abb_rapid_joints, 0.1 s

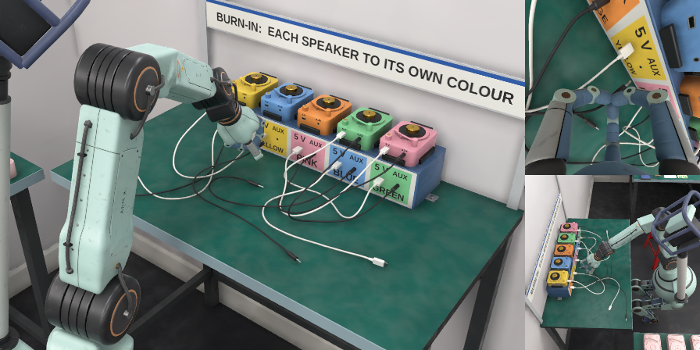R joints -15 -2 110 -29 26 100, 549 91 58, 58 -2 -82, 36 -89 28, 0, tips 0 -9 133, 5 3 131, -8 5 133. Torso joints 11. Base. Camera -481 -704 828, 67 50 -54, 60 -80 1
MoveAbsJ [-15.2,-1.8,110.1,-29.3,26.5,99.5], vmax, fine, tool0;
g_MoveTo 0.5;
Set_thumb [0.0,-9.1,132.8];
Set_index [5.5,3.1,131.0];
Set_middle [-7.8,5.0,133.2];
Set_torso [11.4];
Set_base [0.0,0.0,0.0];

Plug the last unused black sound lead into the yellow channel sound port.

MoveAbsJ [-13.7,1.2,108.1,-27.7,24.9,96.6], vmax, fine, tool0;
g_MoveTo 0.0;
Set_thumb [0.0,-5.2,130.6];
Set_index [2.4,1.1,129.7];
Set_middle [-1.8,1.0,128.9];
